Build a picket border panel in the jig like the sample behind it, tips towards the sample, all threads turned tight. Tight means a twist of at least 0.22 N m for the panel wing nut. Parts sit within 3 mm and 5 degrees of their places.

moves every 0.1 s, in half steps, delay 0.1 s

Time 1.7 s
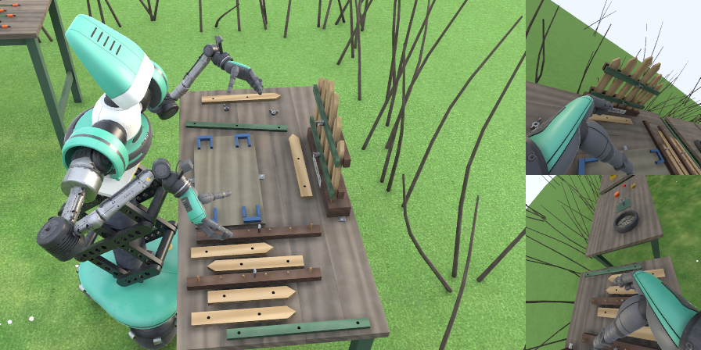C545 R483780486583548527501547412096t515488623i521606624m504606625r487607622l472604602e371782468 L490793656511535407401497487096t515512623i521394624m504394625r487393622l472396602e405840692

R543592533525488529500e568552508
R548586552520484528500e579540512
R547584570514480532500e586534516
R548578584508476533500e590522521
R544568594504472533500e593508527
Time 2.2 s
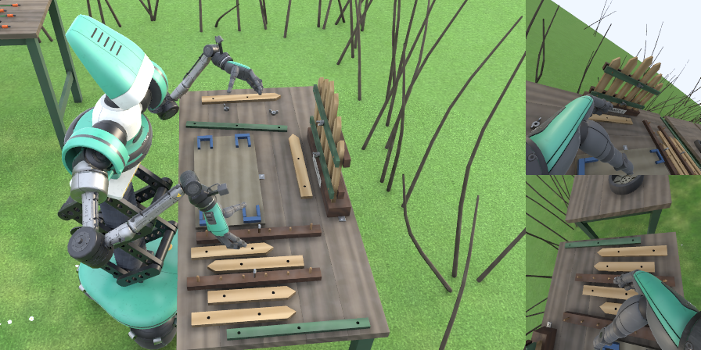C545 R493803498565561546498562422096t515488623i521606624m504606625r487607622l472604602e388794470 L490793656511535407401497487096t515512623i521394624m504394625r487393622l472396602e405841692

R539560598498470531500e591494531
R531550597489470531500e592482534
R525542591483470529500e587472538
R521536582477472526500e582464542
R517526569474474524500e576456545
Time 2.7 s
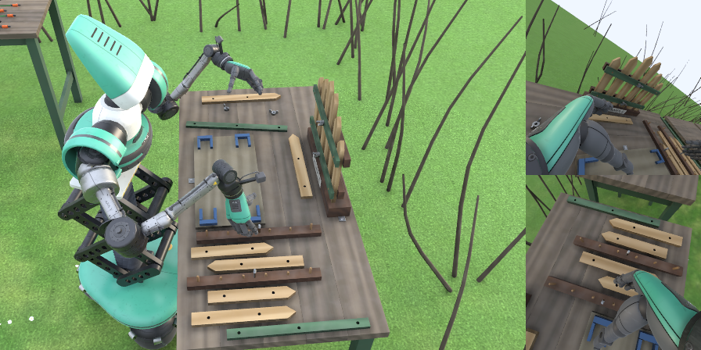C545 R501817522533578554502557418096t515488623i521606624m504606625r487607622l472604602e411792478 L490793656511535407401497487096t515512623i521394624m504394625r487393622l472396602e405841692

R510520553470478524500e568448545
R508512537467482520500e558444544
R509504524465486516500e549440543
R509498512463488515500e540444542
R508492502465492512500e532446540
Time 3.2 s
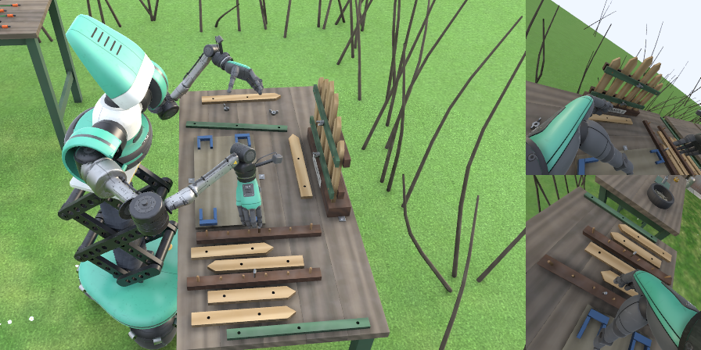C545 R503822532510594534508533406096t515488623i521606624m504606625r487607622l472604602e427779489 L490793656511535407401497487096t515512623i521394624m504394625r487393622l472396602e405840692

R508486495468494511500e526448539
R506484490470496508500e521452536
R506480485473498507500e513460529
R505480484477500503500e509464524
R504484486482502503500e505470519
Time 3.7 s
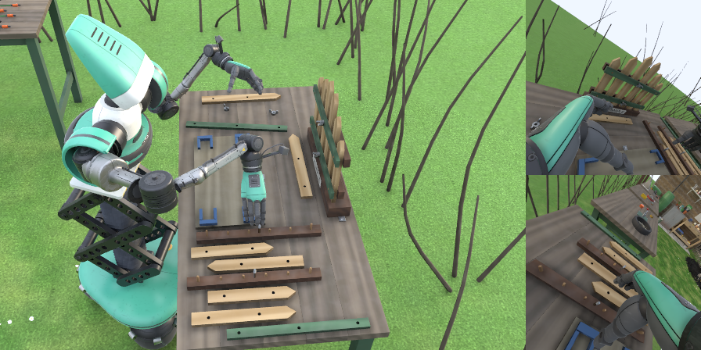C545 R505818529501600509510508401096t515488623i521606624m504606625r487607622l472604602e434767498 L490793656511535407401497487096t515512623i521394624m504394625r487393622l472396602e405840692

R503486490487502502500e506476517
R501492494492500502500
hold
R500496500498500499500
hold
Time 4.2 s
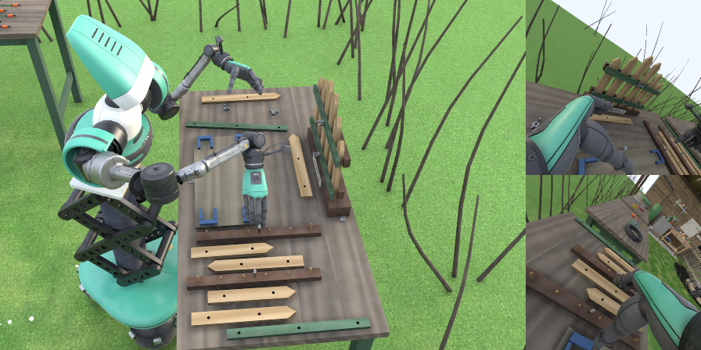C545 R505816527499600500510500400096t515488623i521606624m504606625r487607622l472604602e435762501 L490793656511535407401497487096t515512623i521394624m504394625r487393622l472396602e405841692

hold
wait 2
Rr500497501
Ri501500500m501500500r500476499l501488505
Ri502500500m502500500r501442481l504457504
Ri502500500r502440455l507438480
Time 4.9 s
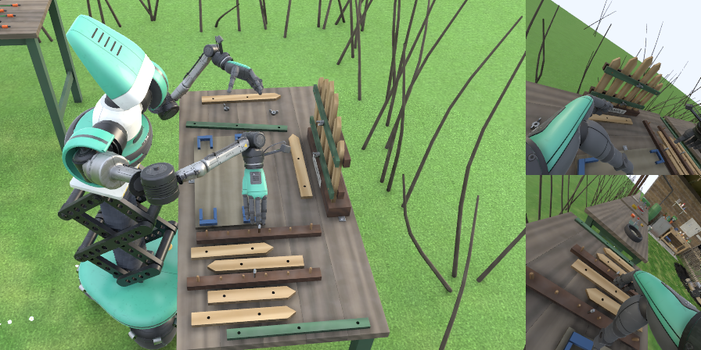C545 R505816527500600500509500400096t515488623i521606624m504606625r487599623l472602604e435762501 L490793656511535407401497487096t515512623i521394624m504394625r487393622l472396602e405841692

Rr503463450l506451456
Rr501489468l503479458
Rr501499489
Rl500501492
R500502500t500503501i500493501m500496500r500501496l500501496
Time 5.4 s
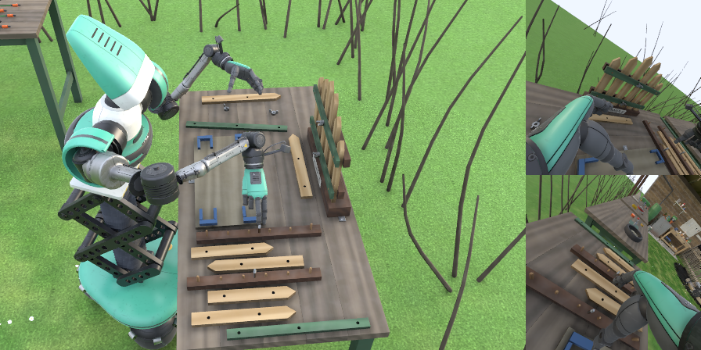C545 R505816527500600500509500400096t515488623i523606624m506606625r490539571l479539564e435762501 L490793656511535407401497487096t515512623i521394624m504394625r487393622l472396602e405841692

R500510500t500509501i500488501m500491500r500501496l500500497
R500518500t500511501i501486501m500488500e501496503
R498524499t500511500i501488500m500488500e501490505
R498526499t500512500i500489500m500488500e501496503
R497532501t500512500i500489500m500488500e502504501
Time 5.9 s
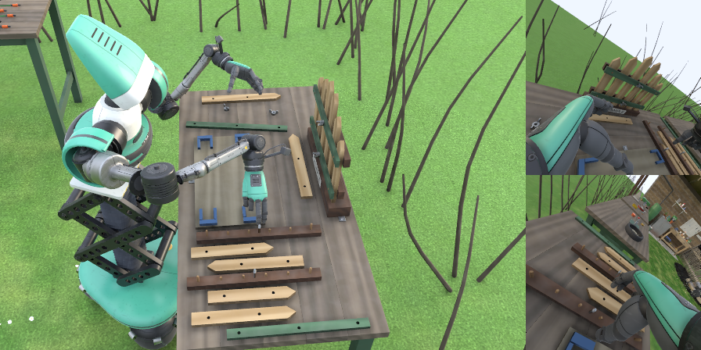C545 R505818527500600500509500400078t515499624i524590626m506594625r490540566l478539559e435761502 L490793656511535407401497487096t515512623i521394624m504394625r487393622l472396602e405840692

R500534500t500514500i500489500m501488500e503512499
R500536500t500511500i500495500m501490500
R498536499t500504500i500496500m500495500
R498534499t500503500m500497500
R500532500t500501500i500497500
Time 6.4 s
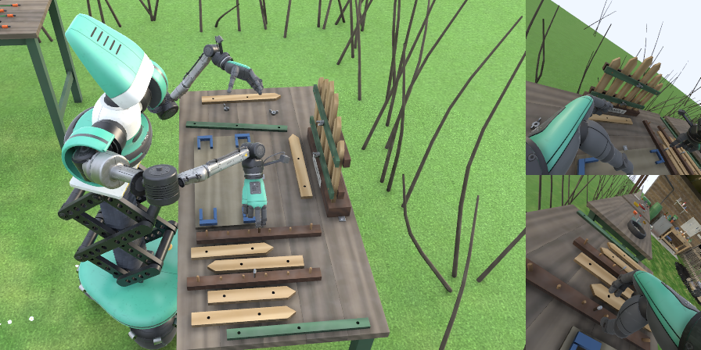C545 R505827527500600500509500400046t515516624i524577626m507577625r490540566l478539559e436764502 L490793656511535407401497487096t515512623i521394624m504394625r487393622l472396602e404840691

R499530502t500499500i500500499
R499528502t500501500i500501500
R500524500i500501500
R500524500
R500522500
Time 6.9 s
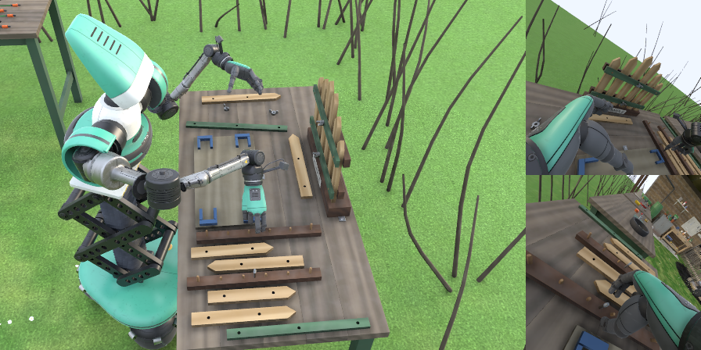C545 R505835527500600500509500400044t515517624i524576625m507576625r490540566l478539559e437768502 L490793656511535407401497487096t515512623i521394624m504394625r487393622l472396602e404840691

R500520500
R498516499
R498518499
R500528500e504504505
R500538500e506510506
